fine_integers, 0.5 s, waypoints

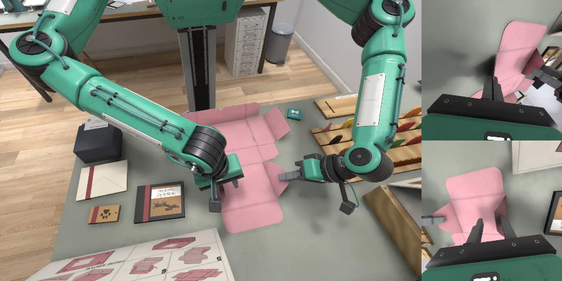R 665 -32 57, 0 26 -97, 3 -96 -26, 40. L 664 142 41, -32 -56 -77, 2 -81 58, 1. Base. Camera 881 -108 579, -59 10 -80, 19 98 -2
66466,-3162,5677,-28771,-497,-21,3987,66385,14207,4057,24890,-1077,-4193,108,0,0,0

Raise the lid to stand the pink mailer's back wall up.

66572,-6190,5139,-28870,-502,-48,4974,66370,14194,3947,24935,-1061,-4223,25,11,19,0
